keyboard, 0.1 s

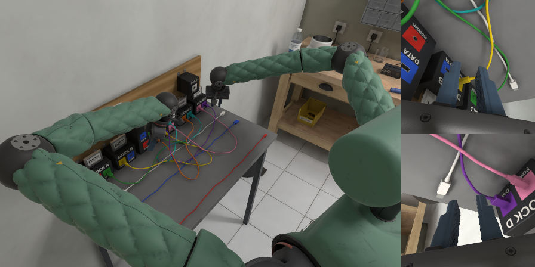R 100 796 1153, 0 94 34, -100 0 -1, 23. L -179 764 805, -34 94 -5, 18 1 -98, 21. Camera 875, 2 65 76, 100 -3 0

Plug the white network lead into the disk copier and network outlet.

R> d3 w1 e4 L> a9 f1 s15 q4 z3
